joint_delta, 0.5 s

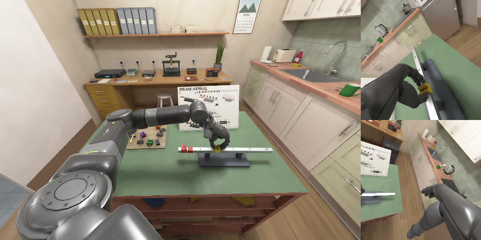R joints 130 28 -71 81 -92 109 -128, 445 -130 519, 0 0 -100, 100 0 0, 96, tips 15 -12 123, 21 106 124, 4 106 125, -13 107 122, -28 104 102. L joints 71 52 -70 107 77 -60 2, 483 155 98, 1 -1 -100, -64 77 -1, 22, tips 15 -27 124, 23 -63 126, 7 -64 125, -10 -42 56, -22 -42 51. Torso joints 310. Base. Head 38 36. Camera 75 55 555, 62 50 -61, 62 -79 -2

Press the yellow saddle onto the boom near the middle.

R500499500498499500499500 L485498494496487514498484t506458479i497522491m498518492r500499500l501500500 B500500500
